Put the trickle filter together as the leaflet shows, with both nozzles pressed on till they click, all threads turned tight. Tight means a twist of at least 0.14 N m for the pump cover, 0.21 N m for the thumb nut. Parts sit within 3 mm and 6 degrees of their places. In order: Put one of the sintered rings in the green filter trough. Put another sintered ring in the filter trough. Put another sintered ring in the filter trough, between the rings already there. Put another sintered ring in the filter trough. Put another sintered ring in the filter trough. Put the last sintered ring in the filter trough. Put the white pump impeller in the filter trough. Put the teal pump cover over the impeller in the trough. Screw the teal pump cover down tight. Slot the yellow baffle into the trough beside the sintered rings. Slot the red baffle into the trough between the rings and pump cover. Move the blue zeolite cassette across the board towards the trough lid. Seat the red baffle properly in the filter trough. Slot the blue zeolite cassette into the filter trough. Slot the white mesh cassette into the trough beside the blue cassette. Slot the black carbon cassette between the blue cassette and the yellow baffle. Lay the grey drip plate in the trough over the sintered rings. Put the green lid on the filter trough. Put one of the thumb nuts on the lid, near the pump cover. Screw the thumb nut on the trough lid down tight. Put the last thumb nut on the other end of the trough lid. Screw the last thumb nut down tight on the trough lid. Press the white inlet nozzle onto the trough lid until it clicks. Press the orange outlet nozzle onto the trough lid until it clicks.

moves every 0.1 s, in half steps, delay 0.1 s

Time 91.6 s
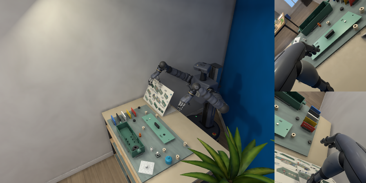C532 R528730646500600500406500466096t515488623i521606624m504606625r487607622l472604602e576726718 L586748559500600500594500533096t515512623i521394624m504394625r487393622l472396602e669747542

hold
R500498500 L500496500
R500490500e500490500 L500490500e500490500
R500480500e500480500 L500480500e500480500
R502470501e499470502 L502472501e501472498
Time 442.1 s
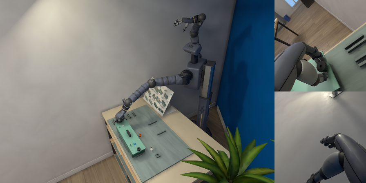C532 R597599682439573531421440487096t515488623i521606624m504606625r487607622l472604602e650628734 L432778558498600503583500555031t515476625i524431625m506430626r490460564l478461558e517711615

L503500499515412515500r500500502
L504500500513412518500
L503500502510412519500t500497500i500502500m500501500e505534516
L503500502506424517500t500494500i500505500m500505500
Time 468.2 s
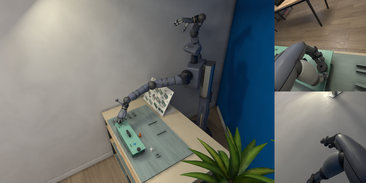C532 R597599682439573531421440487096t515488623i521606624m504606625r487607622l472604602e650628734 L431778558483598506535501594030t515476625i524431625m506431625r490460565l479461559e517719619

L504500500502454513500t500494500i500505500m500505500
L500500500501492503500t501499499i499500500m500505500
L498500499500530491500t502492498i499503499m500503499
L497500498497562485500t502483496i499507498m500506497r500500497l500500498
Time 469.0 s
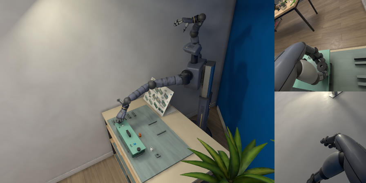C532 R597599683439573531421440487096t515488623i521606624m504606625r487607622l472604602e650628734 L431778558493600506566500575022t515472625i524436626m506435625r490460563l479461557e517716617

L496500503482588488500t501479493m499509496r500500497e500468459
L498498503478590490500t501478493r500500497l500500498
L501500503478592495500t501477493i499510497r500499497l500500498
L503500504476594498500m500509496l500500498
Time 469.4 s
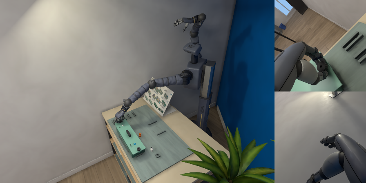C532 R597599683439573531421440487096t515488623i521606624m504606625r487607622l472604602e650628734 L431778558501600493598500520022t515472625i523436625m506436625r490460559l479460554e517710610

L503500504477596501500l500499498
L503500502479588504500t500487497i499506499m500505498l500500499e511502447
L504500500484568505500t500499500i499500500m500501500r500501501l500500501
L503500499491542504500t500501500i499498500m500499500
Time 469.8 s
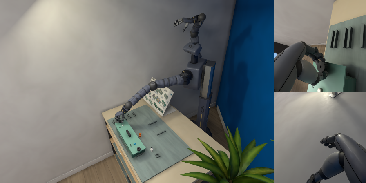C532 R597599682439573531421440487096t515488623i521606624m504606625r487607622l472604602e650628734 L431778558490597480591500457022t516473625i524436625m506436625r490459557l479460552e518709600

L503502499495520502500t499502500i500497500m500497500
Lt499503500i500497500m500496500
L502500501
Lr500500501l500500501
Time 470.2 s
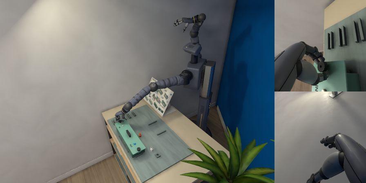C532 R596599683439573531421440487096t515488623i521606624m504606625r487607622l472604602e650628734 L431778558486597478584500446029t516476625i524432626m506432626r491460559l479460553e519710596

L500500500503492499500r500500503l500500503
L498500499506474497500t500499500r500500504l500500503
L496500500512450495500r500500502l500500503
L496498500516426495500t500499499r500500502e490486547
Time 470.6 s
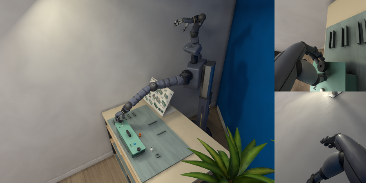C532 R596599682439573531421440487096t515488623i521606624m504606625r487607622l472604602e650628734 L431778558491597480590500457030t515476625i524431626m506431626r491460562l478460556e519710597

L497498498521412496500r500500502l500500502
L499498497523408499500
L500500496521408503500r500500502
L499498497519410506500r499500502l501501501
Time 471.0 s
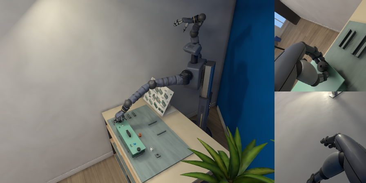C532 R597599683439573531421440487096t515488623i521606624m504606625r487607622l472604602e650628734 L431778558501600494598500519030t515476624i524431626m506431626r491460564l478460558e517709607

L501500498519410511500l501501501e497520539
L503500499517410514500
L504500497515412515500
L504500500513412518500
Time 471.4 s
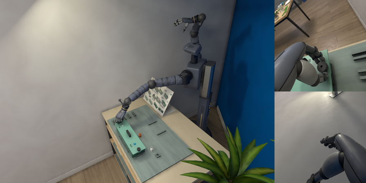C532 R597599683439573531421440487096t515488623i521606624m504606625r487607622l472604602e650628734 L431778558492599506560500580030t515476624i524431626m506431626r490460566l479461559e517716617

L503500502509412521500t500499500i500502500m501502500
L503500502505424519500t500495500i500506500m501506500
L503502502504444514500
L502500501502478505500t500501500i500506500
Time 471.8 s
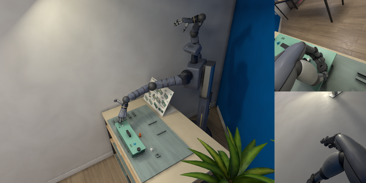C532 R596599683439573531421440487096t515488623i521606624m504606625r487607622l472604602e650628734 L432778558477597503515501599026t515475624i524434626m507434626r490460566l479461559e518722619

L498500499500516496500t501494499i499503499m499504498e497488498
L497500498500550488500t502485497i499506498m499507497r500499498l500500498
L496500500496574482500t502477493i498509496m499510495r500500497
L496500500490584481500t501477493i498510497l501500497
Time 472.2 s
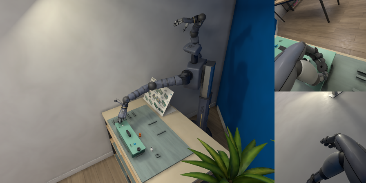C532 R597599682439573531421440487096t515488623i521606624m504606625r487607622l472604602e650628734 L431778558483598506532500595023t516474625i524436626m506436625r490460565l479461558e518720619

L496500500486588483500t500478493i498512497m500511496r500500497e494458478
L497498501485588485500r500500497l501499498
L499500502483588486500l501500498
L498500503481590489500r500500497l500500498
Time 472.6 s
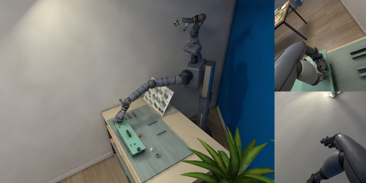C532 R597599683439573531421440487096t515488623i521606624m504606625r487607622l472604602e650628734 L431778558498600503582500557022t516473624i524436626m506436626r490460561l479460555e517713614

L501500503479590493500
L503500504477592496500r500499497l500500498
L503500504475596500500e507492451
L503502502477594504500t499483495i499508497m500508496l500499499
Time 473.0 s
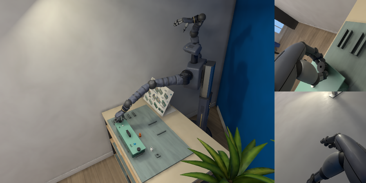C532 R596599683439573531421440487096t515488623i521606624m504606625r487607622l472604602e650628734 L431778558498599485599500485022t516473624i524437626m506436626r490460558l479461553e517709603

L504500500481576505500t500494499i500503499m500503499r500500501l500500501
L504500500488550505500t500501500i500499500m500499500r500501501
L501502498497510501500t500502500i499498500m500498500r500501501
L499502497505472496500t499503500i499497500m500496500
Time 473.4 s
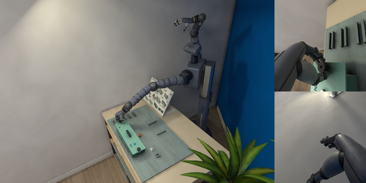C532 R596599682439573531421440487096t515488623i521606624m504606625r487607622l472604602e650628734 L431777558488597479586500450025t517475625i524435626m506435626r490460559l478460553e519710597

L498500499513438493500t499503500i500497500m500496500e490486535
L497498498519416495500i500498500
L497498498523408499500t500500499i500498500m500498500r500500501
L499498497521408503500t499499500r500500503l500500502
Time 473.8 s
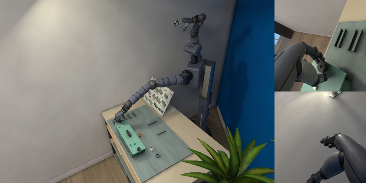C532 R596599683439573531421440487096t515488623i521606624m504606625r487607622l472604602e650628734 L431778558500599487600500496032t516478625i524432626m506431626r490461559l478461554e517708603

L502500497520410504500m500500499r500500503l501501503
L502500497520410509500t499499500
L502500497518412512500r500500502l501501502e500524537
L503500499517412514500r500500502l500500502
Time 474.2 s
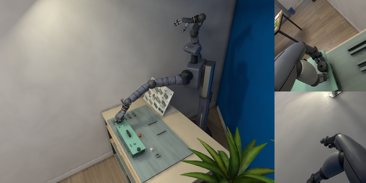C532 R596599683439573531421440487096t515488623i521606624m504606625r487607622l472604602e650628734 L431778558498600503581500558031t515476624i524430626m506431625r490461562l479462556e517712613

L503500502514412517500r500500502
L503500502510412519500r500500502
L503500502507418520500t500496500i500506500m500505500r500499502l500499502
L504500500505434516500
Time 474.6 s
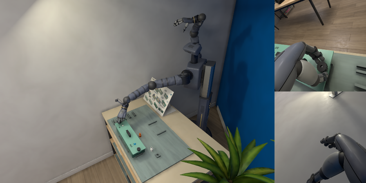C532 R596599683439573531421440487096t515488623i521606624m504606625r487607622l472604602e650628734 L432778558482598506531500595030t515476624i524431626m506431625r490461565l479461558e517719619

L502500501501462510500t500496500i500506500m500505500
L500500500500500500500t500498499i500502499m500502499
L498500499500538491500t502490498i499505498m500505498r500500499l501500499e495480504
L496500500497566485500t502481495i499508497m499508497r500500497l501500497
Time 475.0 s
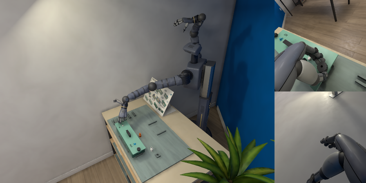C532 R596599682439573531421440487096t515488623i521606624m504606625r487607622l472604602e650628734 L432778558479598504521500598024t515474624i524435625m506435625r490460566l479461559e518721619

L496498500492582482500t502478493i498510497m499509496
L496498500489586483500r500500497l500500497
L496498500486588483500i498511497m500510496r500500497e495458468
L497498501483588486500l500500498
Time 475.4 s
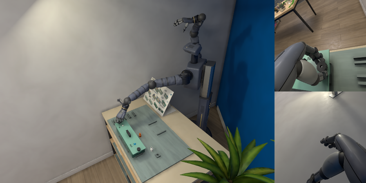C532 R596599683439573531421440487096t515488623i521606624m504606625r487607622l472604602e650628734 L431778558493600506567500574022t516472624i523436625m506435625r490460562l479460556e517716617

L499498502481588489500t501479494r500500497l501499498
L501500503478590490500
L501500503476592494500r500499497l500499498
L503500504476594498500e504484447
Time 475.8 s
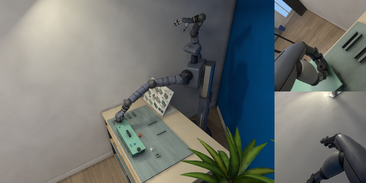C532 R596599683439573531421440487096t515488623i521606624m504606625r487607622l472604602e650628734 L431778558502600493598500518022t516473624i524436625m506435625r491460559l479460554e517710609

L505500503476596503500t501480493i499510497l500500498
L503500502481584505500t500490498i499505499m500504499l500500499
L504500500485564506500t500501500i499500500m500500499r500501501l500500501
L504500500491538504500t500501500i500498500m500498500
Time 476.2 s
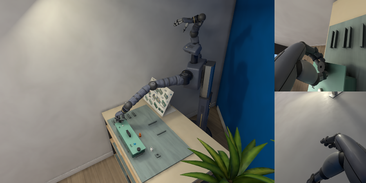C532 R596599682439573531421440487096t515488623i521606624m504606625r487607622l472604602e650628734 L431778558490597480590500457023t516474624i524436625m506435625r491459557l479459552e518708599

L503502499495516502500t499502500i500497500m500497500
Lt499502500m500497500
hold
L500500500
L500500500504490497500
